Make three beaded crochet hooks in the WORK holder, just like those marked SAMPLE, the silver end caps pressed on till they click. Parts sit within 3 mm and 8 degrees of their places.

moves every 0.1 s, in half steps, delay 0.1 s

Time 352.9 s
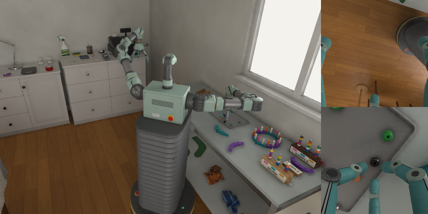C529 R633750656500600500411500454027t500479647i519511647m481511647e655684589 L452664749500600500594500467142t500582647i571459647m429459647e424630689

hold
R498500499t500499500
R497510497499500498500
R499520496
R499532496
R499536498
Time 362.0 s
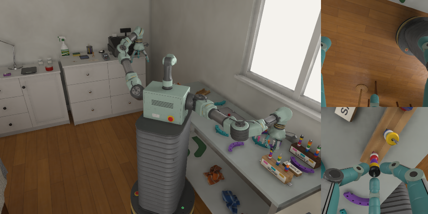C529 R671727531500600500409500458024t500480647i518510647m483510647e606681507 L452664749500600500594500467142t500582647i571459647m429459647e425630689

hold
hold
R498494499
R498480499
R499464502
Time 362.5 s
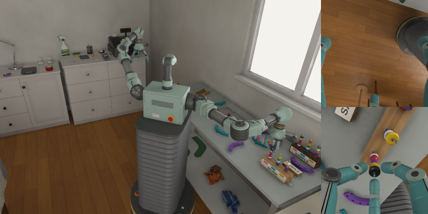C529 R671727531500600500409500458027t500478647i518510647m482511647e606681507 L452664749500600500594500467142t500582647i571459647m429459647e425630689

R500448527
R502446558
R504460591500504500500e546486528
R506480613501508502500e556508534
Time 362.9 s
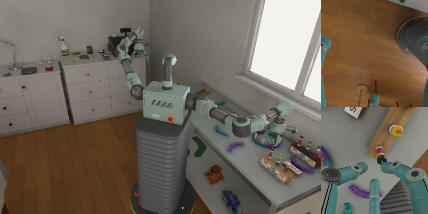C529 R671719537500600500409500458027t500478647i518510647m482511647e608676509 L452664749500600500594500467142t500582647i571459647m429459647e425630689

R507498625502512499500e567520543
R508508627502512499500e568526547
R507514625500510500500e570524555
R505514626500510500500e572524560
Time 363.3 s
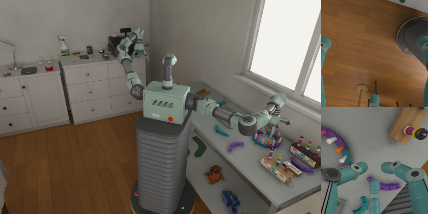C529 R673719562500600500406500465027t500478647i518510647m482511647e622679518 L452664749500600500594500467142t500582647i571459647m429459647e424630689

R504516626500510500500e569514565
R500516627502510499500e565512566
R495518626502510499500
R489518626502510499500
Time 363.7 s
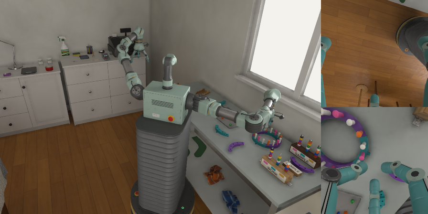C529 R674722582500600500405500470027t500478647i518510647m482511647e631681527 L452664749500600500594500467142t500582647i571459647m429459647e424630689

R482518624500510500500
R476518624500510500500
R469518622500510500500
R464518621502510499500
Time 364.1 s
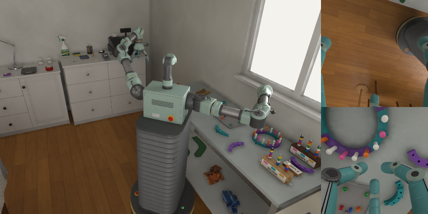C529 R671726604500600499403500476027t500478647i518510647m482511647e641682540 L452664749500600500594500467142t500582647i571459647m429459647e424630689

R455518617502512499500
R448518615502512499500
R441518611502512499500
R434520609502510499500
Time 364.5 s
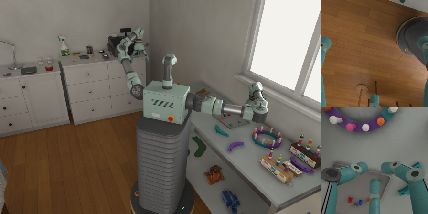C529 R663730625500600500402500482027t500478647i518510647m482511647e649682556 L452664749500600500594500467142t500582647i571459647m429459647e424630689

R428520604500510500500
R422520602500510500500
R420520598502512499500e516496604
R420522596502512499500e510498605
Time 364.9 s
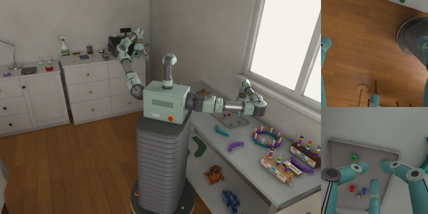C529 R649734647500600499401500489027t500478647i518510647m482511647e654682577 L452664749500600500594500467142t500582647i571459647m429459647e424629689

R420528596502514501500e503502610
R423536593501514502500e500510613
R431548585
R442554571500506500500
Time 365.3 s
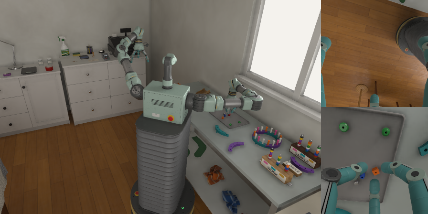C529 R637740662500600500400500497027t500478647i518510647m482511647e655682591 L452664749500600500594500467142t500582647i571459647m429459647e424630689

R460552547
R476544524
R492526507
hold
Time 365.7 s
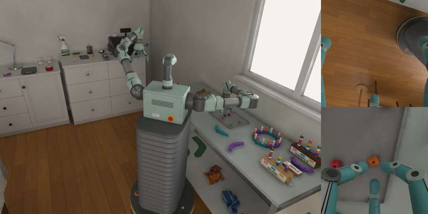C529 R630750670500600499400500498027t500478647i518510647m482511647e653687604 L452664749500600500594500467142t500582647i571459647m429459647e424630689

R500500500
hold
hold
R503508497502502499500i501501500m499500500
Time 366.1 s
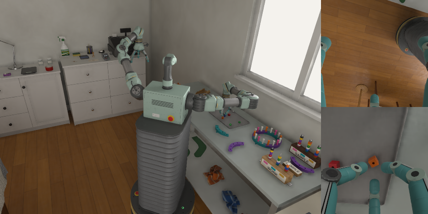C529 R631750670500600500400500498027t500478647i518510647m482511647e653687604 L452664749500600500594500467142t500582647i571459647m429459647e424630689

R505520496
R507532496
R504538499
R502534499500502500500
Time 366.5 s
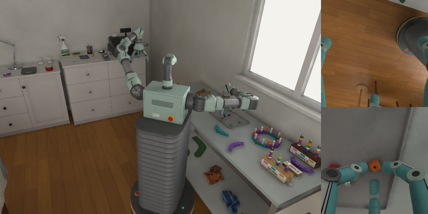C529 R632754670500600500400500499028t500478647i519511647m481511647e653688603 L452664749500600500594500467142t500582647i571459647m429459647e424630689

R499524498
R499512498
hold
hold
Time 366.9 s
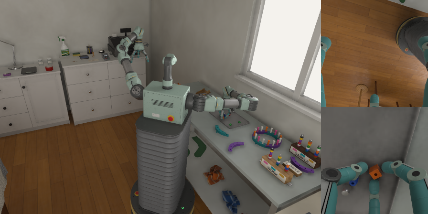C529 R632759670500600500400500500028t500478647i519511647m481511647e653691603 L452664749500600500594500467142t500582647i571459647m429459647e424630689

hold
Rt500505500i496498500m504498500
Rt500506500i495497500
Rt500506500m505498500
Rt500506500i495497500m505497500
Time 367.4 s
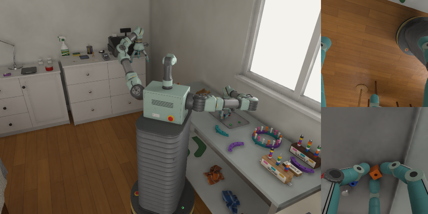C529 R632759670500600500400500500019t500484647i515509647m484509647e653691603 L452664749500600500594500467142t500582647i571459647m429459647e424630689

Rt500506500i495497500m505497500
Rt500503498i496498498m503498498
R498496499t500504497i495497497m505497497
R498482499
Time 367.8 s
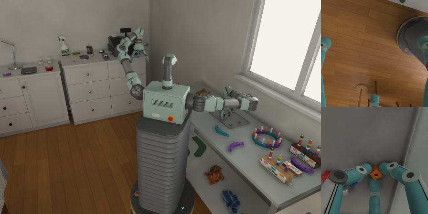C529 R632758670500600500400500500016t500485648i514508648m485509647e653691603 L452664749500600500594500467142t500582647i571459647m429459647e424630689

R501460496
R509430487m504497498
R519410472
R537408448500504500500
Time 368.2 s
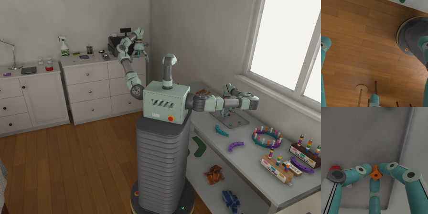C529 R633751669500600500400500500016t500486647i514508647m485509647e653688602 L452664749500600500594500467142t500582647i571459647m429459647e424630689

R553420424500508500500
R567440408500514500500
R573454400500516500500
R576464397498516501500
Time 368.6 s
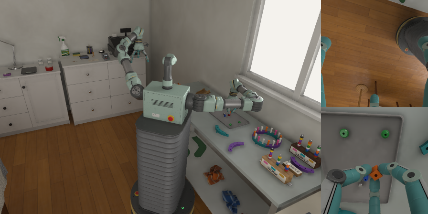C529 R642738656500600501400500505016t500486647i514508647m485509647e655683589 L452664749500600500594500467142t500582647i571459647m429459647e424630689

R576470397498516501500
R575474395500516500500
R575476393500516500500
R572476389500514500500t500503499i495499498
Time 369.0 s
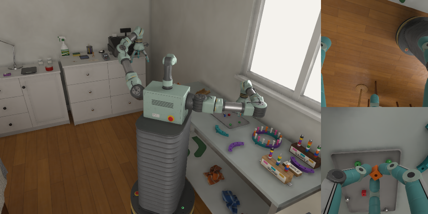C529 R656733638500600501401500515016t500486647i514508647m485509647e653682570 L452664749500600500594500467142t500582647i571459647m429459647e424630689

R567476389500514500500
R560476385499514498500
R555474382498516499500e469504424
R548474380498516499500e466504427
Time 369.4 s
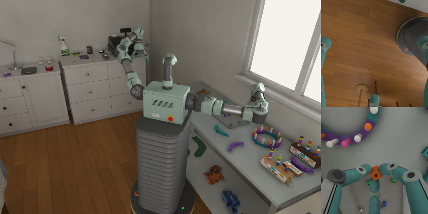C529 R668729618500600501403499524016t500485647i514509647m485509647e648683553 L452664749500600500594500467142t500582647i571459647m429459647e424630689

R543474377500516500500e463504430
R536476375500514500500e460500428
R529476373500514500500
R523476372498514499500
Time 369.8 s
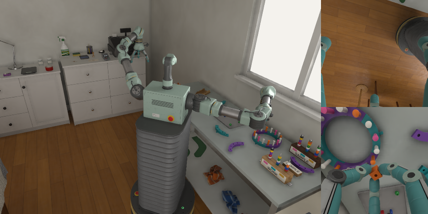C529 R676725596500600501406499533016t500485647i514509647m485509647e640683540 L452664749500600500594500467142t500582647i571459647m429459647e424630689

R518476370498514499500
R512476369498514499500
R506476369500514500500e445482441
R501476368500514500500e447486447
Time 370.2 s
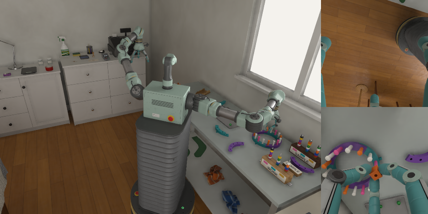C529 R679721573500600500409500541016t500485647i514509647m485509647e631680527 L452664749500600500594500467142t500582647i571459647m429459647e424630689

R497476370500514500500
R495478368500514500500m505498497
R493478369500514500500
R495480368500516500500e453478466
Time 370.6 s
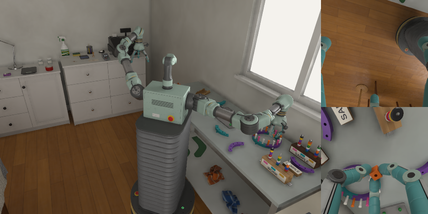C529 R679717547500600501413499550016t500486647i514509647m485509646e619676516 L452664749500600500594500467142t500582647i571459647m429459647e424630689

R495482370498516499500e459482473
R495488374498516499500
R493496383498512501500
R495506410500508500500
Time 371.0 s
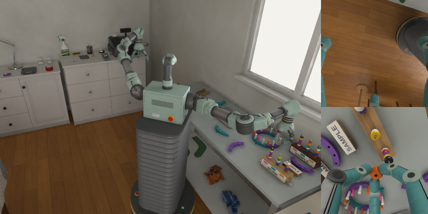C529 R679715525500600501418499558016t500486647i514509647m485509646e612673512 L452664749500600500594500467142t500582647i571459647m429459647e424630689

R497514440
R498512471
hold
hold
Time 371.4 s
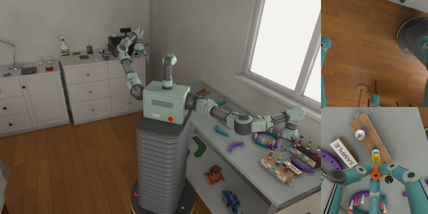C529 R679718518500600501419500559016t500486647i514509647m485509646e610673511 L452664749500600500594500467142t500582647i571459647m429459647e424630689

hold
R494508495498504501500
R494518493498508501500
R494522495
R498518499
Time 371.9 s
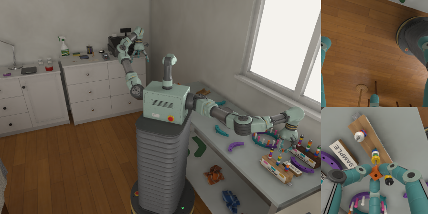C529 R678719517500600500420500560016t500486647i514509647m485509646e610674510 L452664749500600500594500467142t500582647i571459647m429459647e424630689

R499516502
R499514502
hold
R498502501
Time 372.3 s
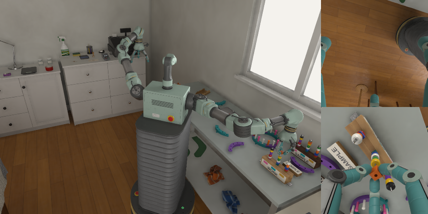C529 R678723517500600500421500562016t500486647i514509647m485509646e610677510 L452664749500600500594500467142t500582647i571459647m429459647e424630689

hold
Ri496497497
R498498499
R498500499
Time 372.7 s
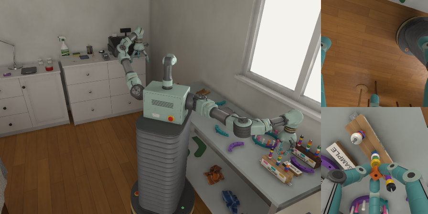C529 R678724518500600500421500562016t500486647i514508647m485509646e610677510 L452664749500600500594500467142t500582647i571459647m429459647e424630689

R498508499
R498518499e502522499
R497524497
R497522497
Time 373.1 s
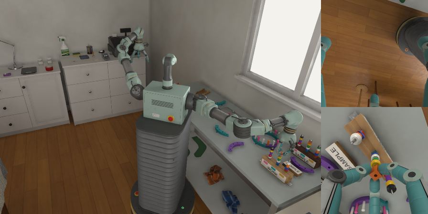C529 R678725518500600500421500562016t500486647i514508646m485509646e610679510 L452664749500600500594500467142t500582647i571459647m429459647e424630689

R497514497i495499498
R498504499
hold
hold
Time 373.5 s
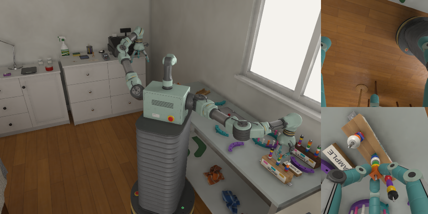C529 R678729517500600500421500562016t500486647i514508646m485509646e610682510 L452664749500600500594500467142t500582647i571459647m429459647e424630689

Rt500501499i498499499m502499499
Rt500500499i500499500m501500500
Rt500498500i501501500m499501500
Rt500497500i502502500m498501500
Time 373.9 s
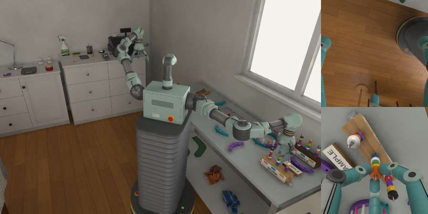C529 R678728517500600500421500562017t500485647i514508646m485509646e610681510 L452664749500600500594500467142t500582647i571459647m429459647e424630689

Rt500496501i503502500m496502500
Rt500496500i504502500
Rt500496500i502501500m499501500
hold
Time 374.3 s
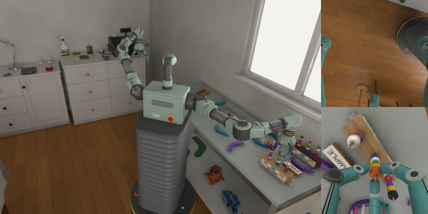C529 R678728517500600500421500562025t500480647i518510646m481511646e610681510 L452664749500600500594500467142t500582647i571459647m429459647e424630689

R498488499m500499500
R498470499
R501450512
R507436538
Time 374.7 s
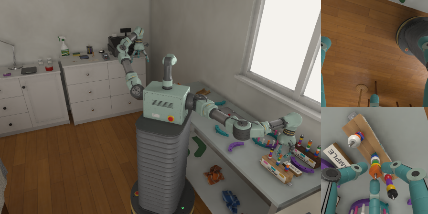C529 R678727517500600500421500562027t500478647i518510646m481511646e610680510 L452664749500600500594500467142t500582647i571459647m429459647e424630689

R513442571499494498500
R520464603500484500500e542486529
R525488622500476500500e550504535
R527504628500474500500e560516543
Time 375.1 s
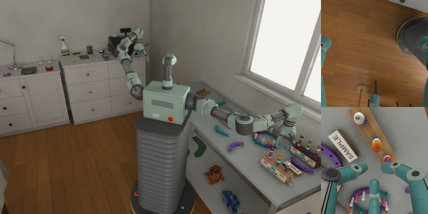C529 R680718528500600499419500559027t500478647i518510646m481511646e614674513 L452664749500600500594500467142t500582647i571459647m429459647e424630689

R527512628500476500500e562514549
R527516628502478499500e564514554
R524518631502478499500e565516560
R522518631502478499500e565518564
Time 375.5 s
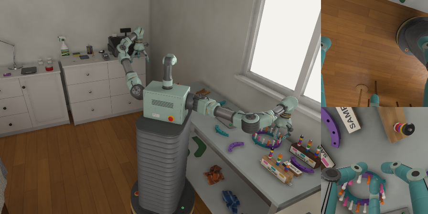C529 R686720551500600499411500546027t500478647i518510646m481510646e624677521 L453664749500600500594500467142t500582647i571459647m429459647e424630689

R517518630500478500500e561516567
R513520630500478500500e558514571
R505518630502478499500e557516573
R499520632502478499500
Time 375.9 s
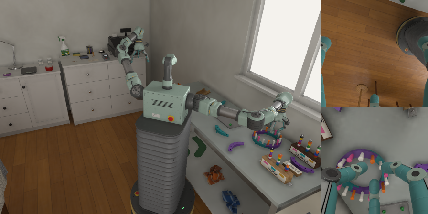C529 R689724574500600499406500534027t500478647i518510646m481510646e635679532 L453664749500600500594500467142t500582647i571459647m429459647e424630689

R491518632501476498500
R482520630500476500500
R473520629500476500500
R464522627500474500500
